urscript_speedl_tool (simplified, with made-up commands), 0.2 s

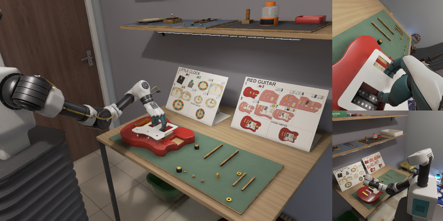R -88 628 1184, -5 100 -7, 71 -1 -71, 42, tips 16 14 124, 24 71 125, 6 71 125, -10 42 56, -22 42 51. Base. Camera 1504, -3 41 91, 100 8 0

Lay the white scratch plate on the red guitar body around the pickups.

speedl(in_tool([0.001, -0.001, 0.006, 0.00, 0.00, 0.00]), a=5)
rq_move(182)
set_thumb([0.000, 0.000, 0.000])
set_index([0.000, 0.000, 0.000])
set_middle([0.000, 0.000, 0.000])
set_ring([0.000, 0.000, 0.000])
set_little([0.000, 0.000, 0.000])
set_base([0.000, 0.000, 0.00])
